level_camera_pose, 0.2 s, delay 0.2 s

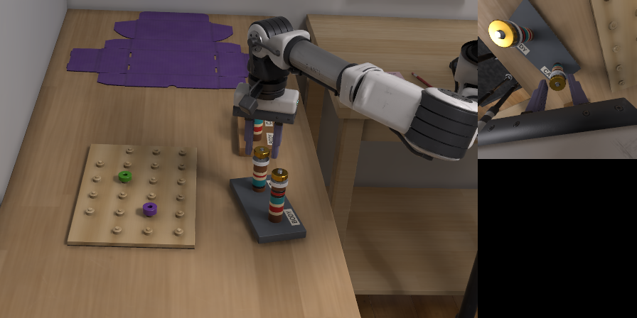R 90 758 1271, 1 100 1, -98 1 20, 38. Base. Camera 866, 3 52 85, 100 -6 0
R523689568501600501402501520038 B500500500

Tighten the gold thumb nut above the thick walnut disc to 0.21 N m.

R523689568500600501405500470018
